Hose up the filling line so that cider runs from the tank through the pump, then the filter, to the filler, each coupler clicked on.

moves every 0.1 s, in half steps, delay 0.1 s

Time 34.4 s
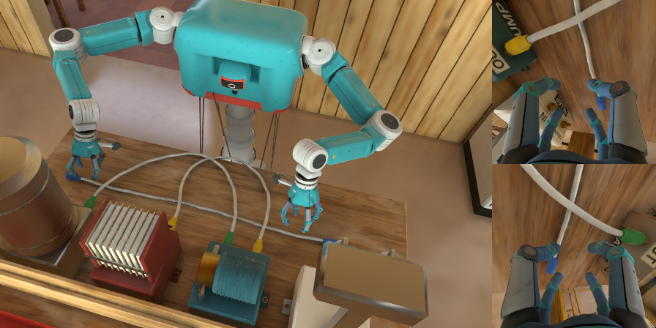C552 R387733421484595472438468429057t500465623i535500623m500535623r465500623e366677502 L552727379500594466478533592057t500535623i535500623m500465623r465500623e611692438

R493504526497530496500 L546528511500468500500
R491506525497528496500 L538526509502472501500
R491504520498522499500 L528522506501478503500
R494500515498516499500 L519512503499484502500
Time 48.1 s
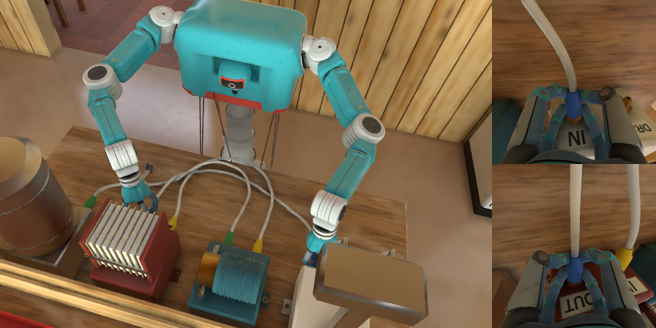C552 R439738386519594470545465418024t500485621i518500622m500522623r480500622e400685469 L565739354505597478587507550024t500515620i518500621m500478622r480500622e595689430

Rt500498500i502500500m500502500r498500500 Lt500502500i502500500m500498500r498500500
Rt500498499i502500499m500504500r497500500 L502500501t500502500i502500500m500496500r497500500
Rt500498499i502500499m500504500r497500500 Lt500502499i502500499m500496500r497500500
Rr497500500 Lt500502499r497500500
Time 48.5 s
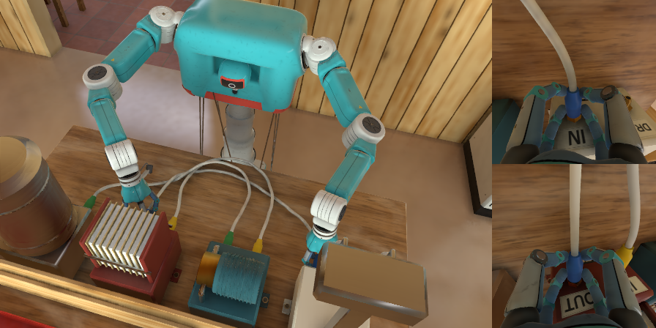C552 R438738386519593470545465418031t500481621i521500622m500525623r477500622e400685469 L565739354505598478587507550031t500519621i522500622m500475623r477500622e595688430

R501498503t500498500i501500500m500503500r497500500 Li501500499m500498500
R501492503t500494501i507500500m500505500r494500500 L501492503t500506501i506500500m500495500r495500500
R502470505t500484502i516500501m500513500r486500501 L501472503503502499500t500516502i515500501m500487500r486500501
R502448508t500483502i516500501r486500501 L502450505t500517502i516500501r486500501
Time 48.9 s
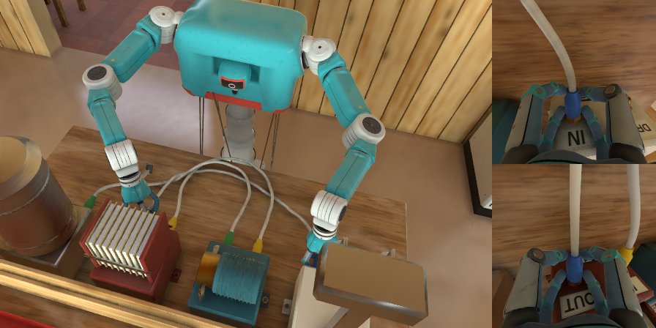C552 R439737386519594471545465418040t500477621i525500622m500529623r473500622e400685469 L566738354505598479587506549039t500523621i525500622m500471623r473500622e595688430

R505436516t500487501i512500501 L505438516t500514502
R509432530t500493500m500504500 L509434530m500496500
R512430550i503500500 L514432550r497500500
R515432565t500498500 L517432566
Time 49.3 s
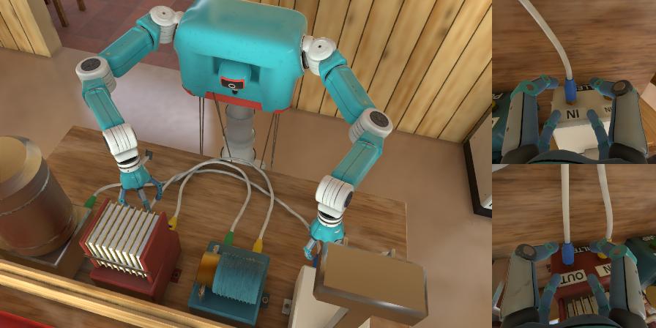C552 R440724391519594470545465418065t500461623i539500623m500540623r461500623e396680470 L567725358505598480587506549065t500539623i539500623m500461623r461500623e598683430

R519436576 L519436576
R518444573e463468528 L518444573
R514454559 L515456560
R510468541501500498500 L511470542
